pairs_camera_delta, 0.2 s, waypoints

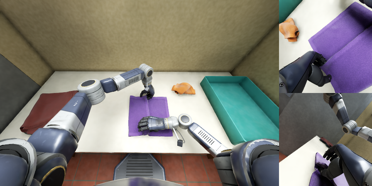R 24 224 569, -60 49 63, -80 -37 -47, 35, tips 15 22 124, 21 71 125, 4 71 125, -13 72 122, -27 74 109. L 36 31 720, -48 54 69, -88 -30 -38, 35, tips 15 -22 124, 21 -72 125, 4 -71 125, -13 -72 121, -28 -74 110. Base. Head 0 52. Camera 620, 0 -62 -79

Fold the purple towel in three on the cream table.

R: position x=+9 y=+0 z=+0 grip=+1 thumb thumb_x=+0 thumb_y=+0 thumb_z=+0 index index_x=+0 index_y=+1 index_z=+0 middle middle_x=+0 middle_y=+0 middle_z=+0 ring ring_x=+0 ring_y=+0 ring_z=+0 | L: position x=+9 y=+0 z=+0 grip=+1 thumb thumb_x=+0 thumb_y=+0 thumb_z=+0 index index_x=+0 index_y=+0 index_z=+0 middle middle_x=+0 middle_y=+0 middle_z=+0 ring ring_x=+1 ring_y=+0 ring_z=+0 little little_x=+0 little_y=+1 little_z=+0 | base forward=+0 left=+0 turn_left=+0.0
